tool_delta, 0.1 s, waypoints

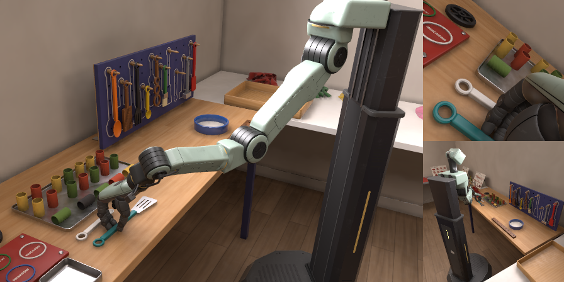R -243 725 958, 0 100 0, -91 0 42, 11, tips 20 42 148, 31 72 150, 8 71 150, -13 49 73. Base. Camera 744, 2 42 91, 100 -5 0

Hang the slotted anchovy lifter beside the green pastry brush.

R500501491500501500489t502518494i499492498m500492497r500502496 B501500500
